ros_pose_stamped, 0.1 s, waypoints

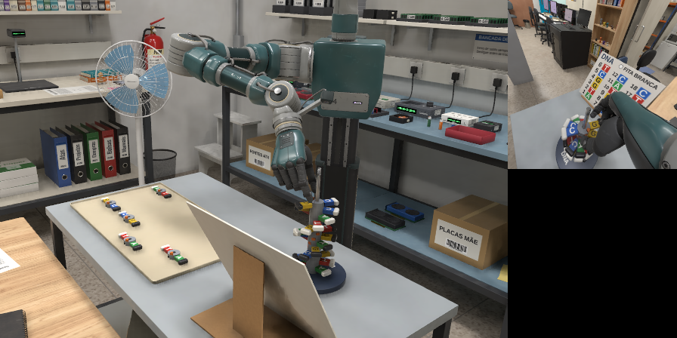R 574 -9 1055, 4 42 -91, 100 -7 1, 24, tips 15 19 125, 15 74 125, 6 43 74, -10 40 66, -22 39 59. Base. Camera 1581 106 1457, -92 -22 -33, -24 97 2
pose: {position: {x: 0.5739, y: -0.0090, z: 1.0551}, orientation: {x: -0.712, y: -0.668, z: -0.162, w: 0.146}}
gripper: {position: 0.0240}
thumb: {thumb_x: 0.0153, thumb_y: 0.0194, thumb_z: 0.1246}
index: {index_x: 0.0152, index_y: 0.0735, index_z: 0.1253}
middle: {middle_x: 0.0065, middle_y: 0.0432, middle_z: 0.0740}
ring: {ring_x: -0.0101, ring_y: 0.0404, ring_z: 0.0657}
little: {little_x: -0.0216, little_y: 0.0391, little_z: 0.0592}
base: {forward: 0.0000, left: 0.0000, turn_left: 0.000}

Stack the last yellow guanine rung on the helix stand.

pose: {position: {x: 0.5702, y: -0.0390, z: 1.0692}, orientation: {x: -0.712, y: -0.668, z: -0.161, w: 0.146}}
gripper: {position: 0.0244}
thumb: {thumb_x: 0.0154, thumb_y: 0.0189, thumb_z: 0.1247}
index: {index_x: 0.0152, index_y: 0.0731, index_z: 0.1253}
middle: {middle_x: 0.0065, middle_y: 0.0433, middle_z: 0.0742}
ring: {ring_x: -0.0102, ring_y: 0.0403, ring_z: 0.0655}
little: {little_x: -0.0214, little_y: 0.0391, little_z: 0.0592}
base: {forward: 0.0000, left: -0.0001, turn_left: -0.001}
